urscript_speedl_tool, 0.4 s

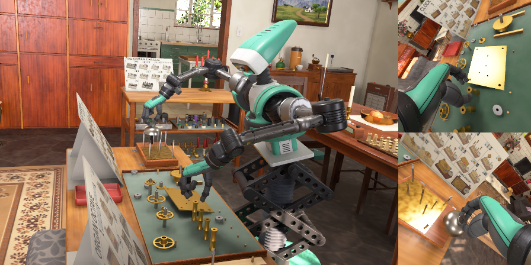R -182 468 1736, 0 100 0, -92 0 -40, 10, tips 6 35 122, 25 61 125, 7 58 124, -10 43 56, -22 42 51. L 28 506 1076, 0 100 0, 88 0 -47, 31, tips 15 -24 124, 23 -70 125, 6 -70 125, -10 -40 66, -21 -39 60. Base. Camera 595, 2 27 96, 100 -8 0

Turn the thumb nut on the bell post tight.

speedl(in_tool([0.002, 0.001, 0.001, 0.00, 0.01, 0.01]), a=5) # right
rq_move(255) # right
set_thumb([0.002, 0.001, -0.001]) # right
set_index([0.000, 0.000, 0.000]) # right
set_middle([0.000, 0.000, 0.000]) # right
set_ring([0.000, 0.000, 0.000]) # right
set_little([0.000, 0.000, 0.000]) # right
speedl(in_tool([0.000, 0.001, 0.010, 0.00, 0.00, 0.00]), a=5) # left
rq_move(172) # left
set_thumb([0.000, 0.000, 0.000]) # left
set_index([0.000, 0.000, 0.000]) # left
set_middle([0.000, 0.000, 0.000]) # left
set_ring([0.000, 0.000, 0.000]) # left
set_little([0.000, 0.000, 0.000]) # left
set_base([0.000, 0.000, 0.000])
